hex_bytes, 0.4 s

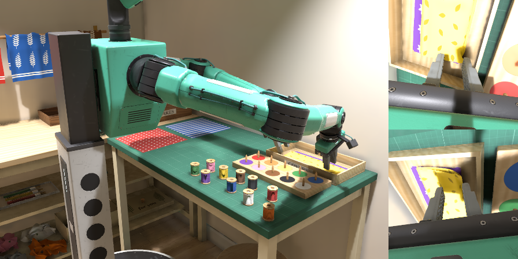R 475 537 1235, 19 93 31, -74 34 -58, 30. L 345 535 1402, 36 93 9, -74 34 -57, 30. Base. Camera 1395, -1 31 95, 100 2 0

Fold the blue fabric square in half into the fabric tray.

7A27CD66B7DA8068068C381A7CD6637D38117F08C7800800800
